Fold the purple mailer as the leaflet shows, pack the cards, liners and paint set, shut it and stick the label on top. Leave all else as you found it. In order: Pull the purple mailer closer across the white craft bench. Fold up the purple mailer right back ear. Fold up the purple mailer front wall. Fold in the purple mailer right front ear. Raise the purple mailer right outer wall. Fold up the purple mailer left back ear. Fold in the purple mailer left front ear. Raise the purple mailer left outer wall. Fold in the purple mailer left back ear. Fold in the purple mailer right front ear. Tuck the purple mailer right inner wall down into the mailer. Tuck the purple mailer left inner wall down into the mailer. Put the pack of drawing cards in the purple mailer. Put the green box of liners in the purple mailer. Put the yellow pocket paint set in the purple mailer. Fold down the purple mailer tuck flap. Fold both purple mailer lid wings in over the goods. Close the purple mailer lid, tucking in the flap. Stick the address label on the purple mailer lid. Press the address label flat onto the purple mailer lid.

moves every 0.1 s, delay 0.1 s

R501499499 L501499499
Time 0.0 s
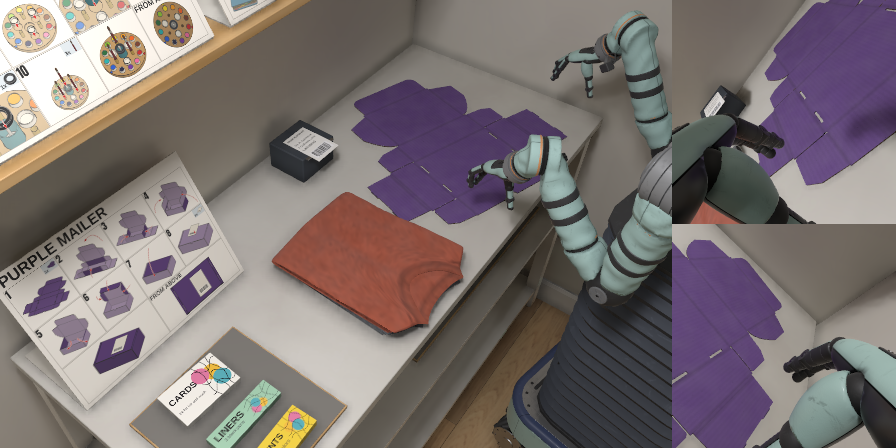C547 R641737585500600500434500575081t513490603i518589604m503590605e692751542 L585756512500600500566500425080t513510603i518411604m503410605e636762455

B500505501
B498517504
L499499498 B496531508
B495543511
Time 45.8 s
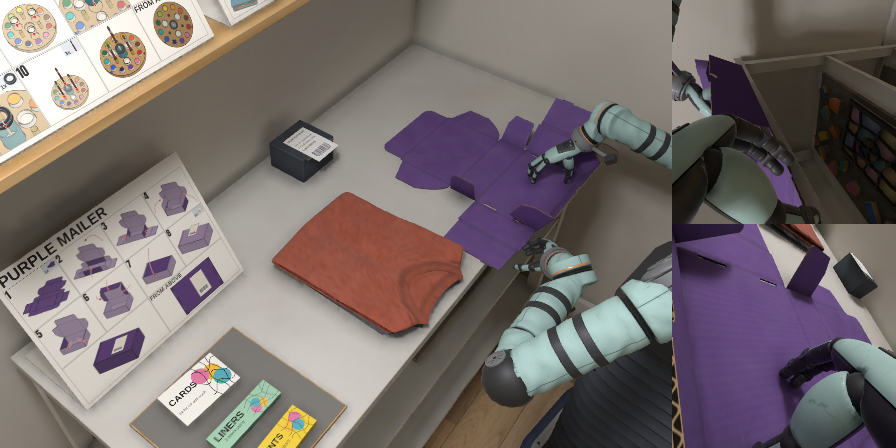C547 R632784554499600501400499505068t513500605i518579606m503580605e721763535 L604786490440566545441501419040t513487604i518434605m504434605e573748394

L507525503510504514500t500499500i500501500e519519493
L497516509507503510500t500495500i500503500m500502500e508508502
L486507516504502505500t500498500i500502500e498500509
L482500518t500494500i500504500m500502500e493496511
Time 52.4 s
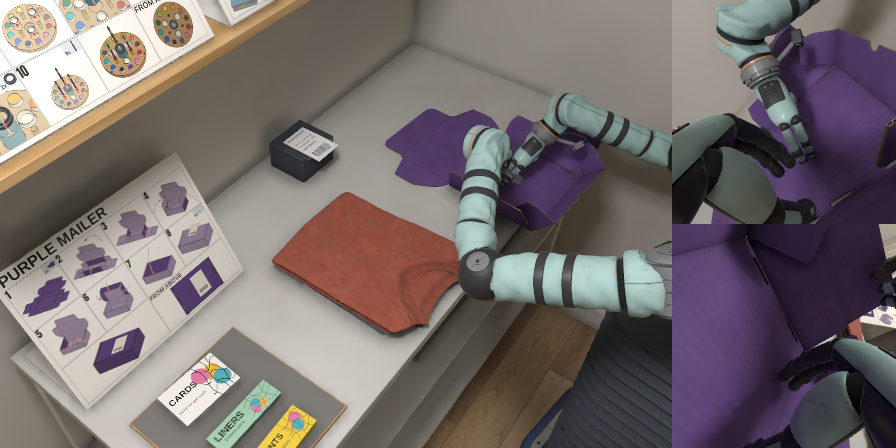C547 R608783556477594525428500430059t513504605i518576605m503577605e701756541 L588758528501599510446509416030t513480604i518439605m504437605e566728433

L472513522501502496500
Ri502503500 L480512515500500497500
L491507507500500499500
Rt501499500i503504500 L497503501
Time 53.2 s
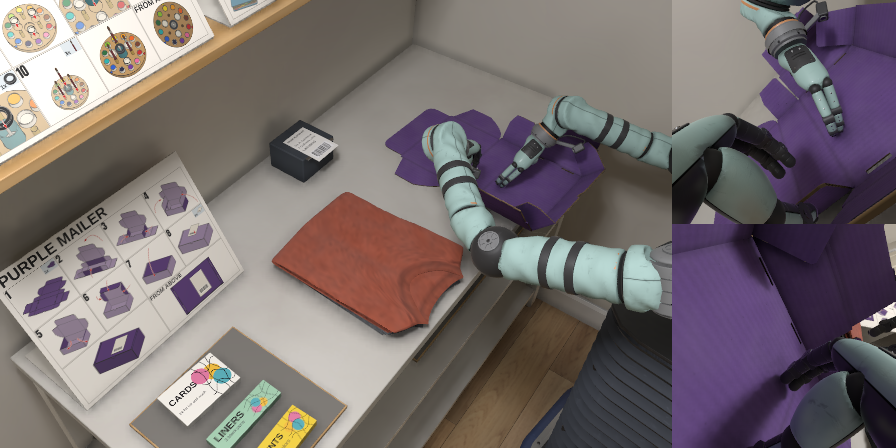C547 R608783555475594524429499430062t512502605i515576605m503577605e701756541 L576763538508599512442514420034t513484604i518437606m504438605e572728445

Ri505506500
Ri505506500 L499499500
Rt502498500i506506500
Ri506506500
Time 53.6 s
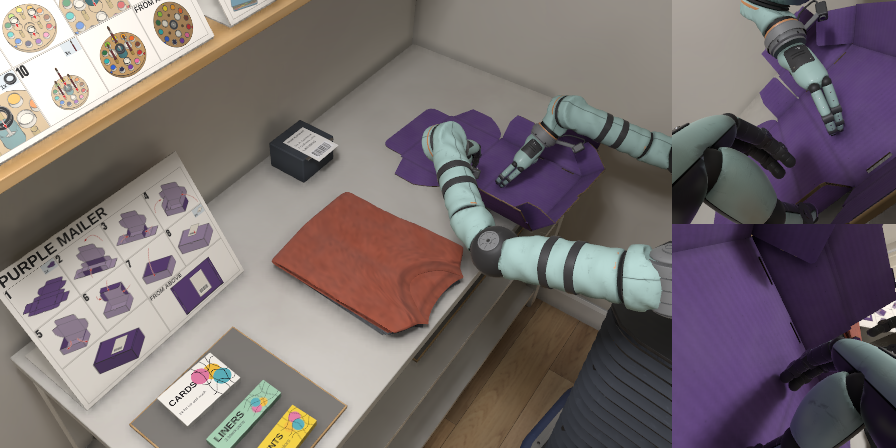C547 R608783556474594523429498429063t513501604i516576605m503577605e701756541 L576763538508599512442514419034t513484604i518437606m504438605e572728445

Ri506506500
Rt501498501i507506500 L499500500t500498500i500502499m500502500
R500509499i507507500 L499505501t500495500i500505499
L500510502500501499500t500498500i500503500
L499512503t500495500i500503500m500502500
Ri504505499 L499512503500501500500t501486497i499509498m500505499
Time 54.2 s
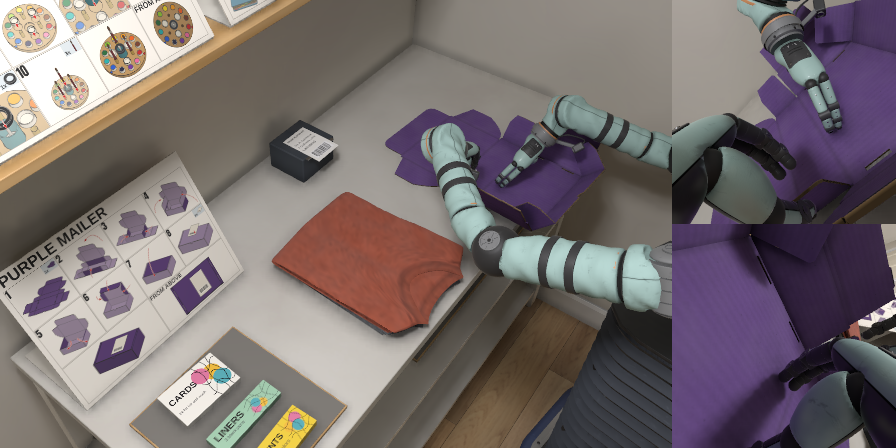C547 R608783556474594523429498430064t513500605i517576606m503577605e701756541 L576766539508599512442514420028t513481604i518441605m504439605e573729446

Rt500507501i501498500m500497500 L499512503500501500500t500497500i500503500m500504500
Rt500515500i501492500m500495500 L499511503500501500500t501490498i500507499m500504499
Rt501521500i501489501m500493500 L499506501t499505501i500497501m500500501
Rt502518500i501490501m500496500 L500502500
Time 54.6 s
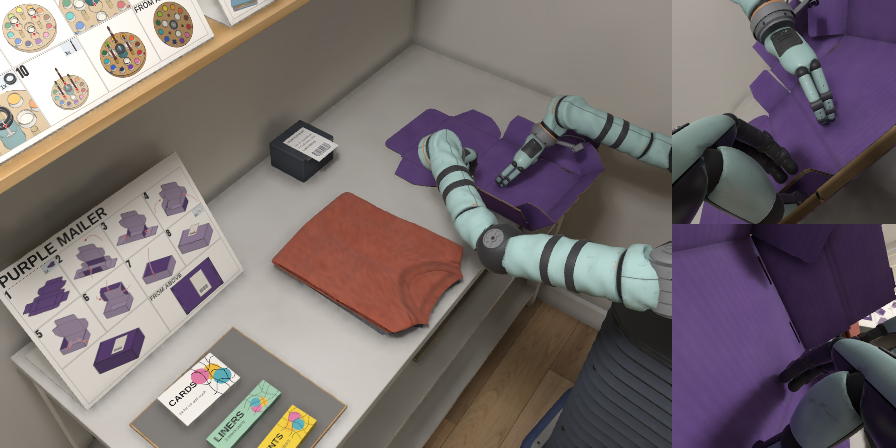C547 R608783556474594523429498430061t512501605i516575605m503575605e701756541 L576771540509599511441514421016t513474603i518446605m504444605e576730449

Rt502509499i502494500m500499500
Rt502500500i502497500m500503500 Lt500500501i500502501m500503500
Rt502495500i502499500m500504500 Lt500497501m500506500
Rt502494500i502500500 Lt500496501i500505500
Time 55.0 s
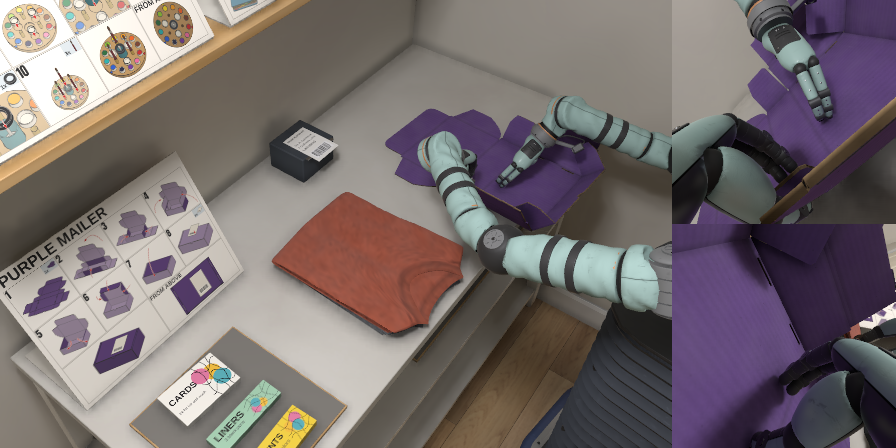C547 R608783555474594523429498429047t511513605i516574605m503572605e700756541 L576772540509599511441514421021t512477604i517444605m504443606e576731449

Rt502492500i502501500m500503500 Lt500495500i500507500m500506500
Rt502491500i502502500 Lt500494500i500507500m500506500
Lt500494500i500506500m500506500
Rt502493500i502502501m500501500 Lt500495500i500507500m500506500
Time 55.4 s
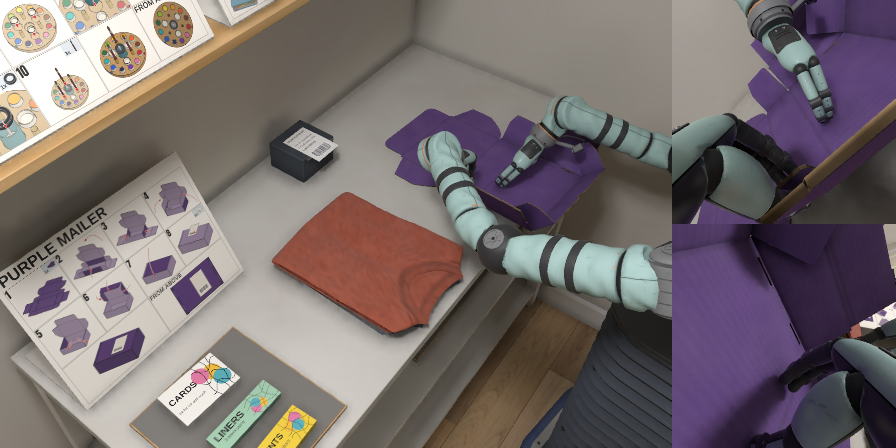C547 R608783555474594523429498429052t510510605i516574605m503576605e700756541 L576772540509599511441514421008t513472605i518451606m504451606e576731449

Ri502502501 Lt500495500i500506500m500506500
Rt502495500 Lt501493498i500505498m500503499
Ri502502500 Lt503478490i499513493m500507495
Rt502497500 Lt505466479i498520487m500511492
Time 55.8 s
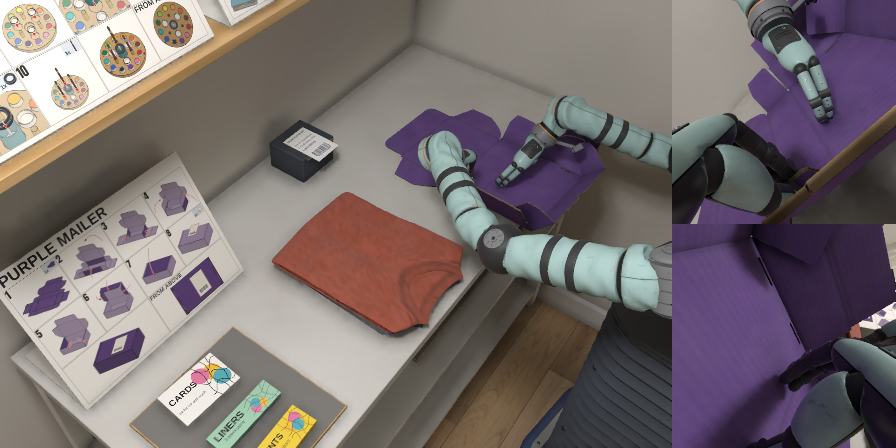C547 R608783555474594523429498429058t511505605i515575605m503577605e701756541 L576772540508599511441514421000t513469605i518457606m504455607e576731449

Lt506463476i498522485m501512492
Lt506464477i497524485m502514492
Li498523487
Lm504515492
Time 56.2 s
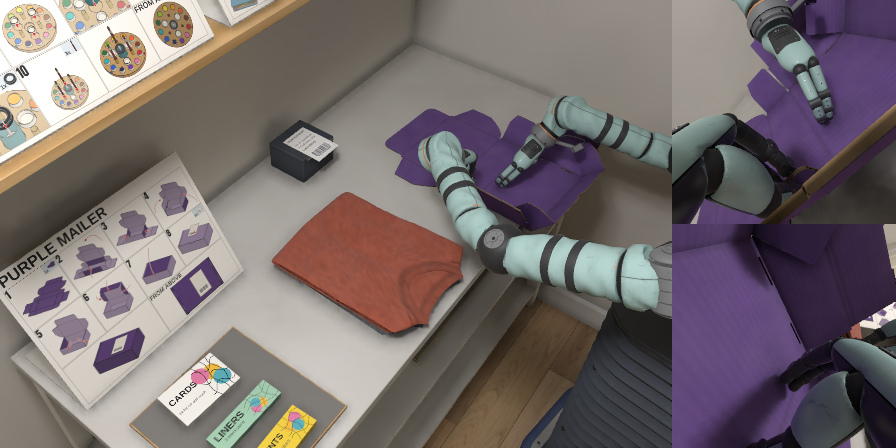C547 R608783555475594523429498429058t511505605i515575605m503577605e701756541 L576772540509599512440514421000t512466604i517457605m501455605e577731449

Li498524486
Rm500501500
hold
L500498499499500501500
L505496496499500503500
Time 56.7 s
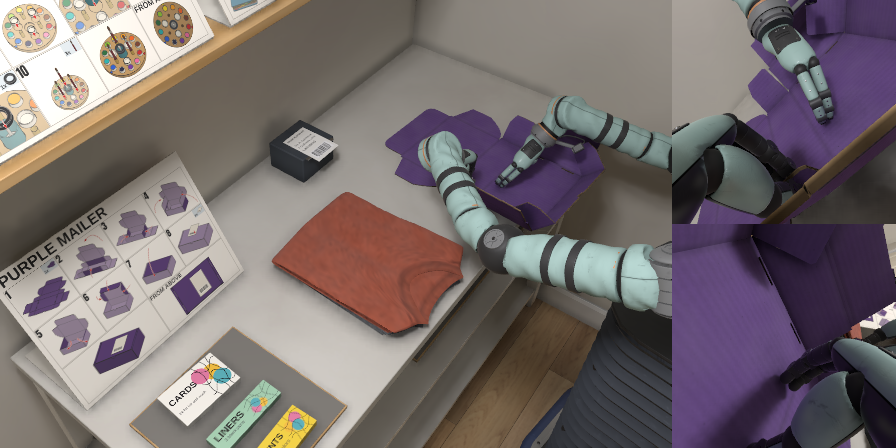C547 R608783555475594523429498429058t511505605i515575605m503577605e701756541 L576772540509599512440514421000t512466604i517457605m503455605e577731449

L512494493498500506500
L517494491496500508500
L519496491496500509500
L520499491495499509500
